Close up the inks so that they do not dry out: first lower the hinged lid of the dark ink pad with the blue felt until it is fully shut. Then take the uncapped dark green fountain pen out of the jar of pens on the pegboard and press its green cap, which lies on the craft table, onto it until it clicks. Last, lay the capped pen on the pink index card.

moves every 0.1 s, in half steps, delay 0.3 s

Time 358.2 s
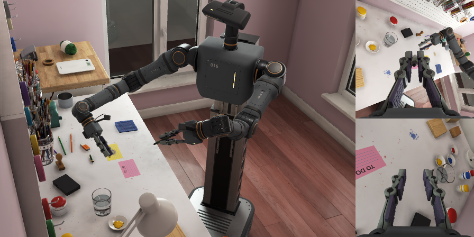C533 R430800638556561443468453418034e453758732 L497734572418549530489436576009e578746617

R456508574522540482500
R454512572522540482500
R454516572522540482500
R453526574522540482500
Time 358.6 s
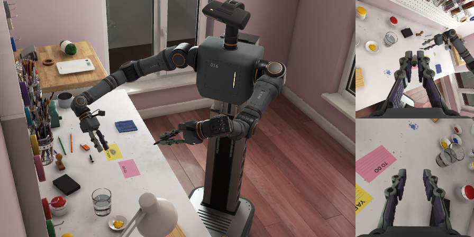C533 R422802650550563440446468422034e450747741 L497734572418549530489436576009e578746617

R451532578521542484500
R450542579519544485500
R449548581519544485500
R449552578519544485500
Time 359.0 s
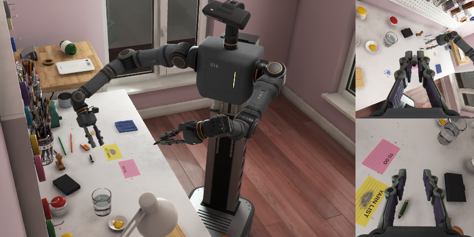C533 R415805660543565438429482432034e447736746 L497734572418549530489436576009e578746617

R453550574518540487500
R468536555514530491500
hold
R498504511
